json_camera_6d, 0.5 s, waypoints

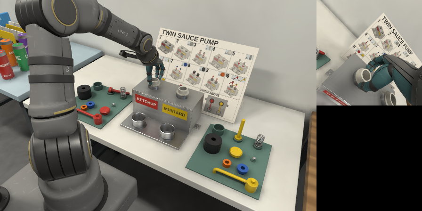R -14 -100 910, -2 80 60, 54 -50 68, 42, tips 12 12 105, 20 66 106, 5 67 105. Base. Camera 616, 2 -80 -60
{"arm": {"position": [-0.014, -0.100, 0.910], "rotation": [-0.844, -0.336, 0.418, 0.536, -0.500, 0.680], "gripper": 0.042, "thumb": [0.012, 0.012, 0.105], "index": [0.020, 0.066, 0.106], "middle": [0.005, 0.067, 0.105]}, "base": [0.000, 0.000, 0.000]}

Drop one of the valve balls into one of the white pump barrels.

{"arm": {"position": [-0.081, -0.116, 0.909], "rotation": [-0.788, -0.385, 0.481, 0.616, -0.467, 0.635], "gripper": 0.042, "thumb": [0.012, 0.012, 0.105], "index": [0.020, 0.066, 0.105], "middle": [0.005, 0.066, 0.105]}, "base": [0.000, 0.000, 0.000]}
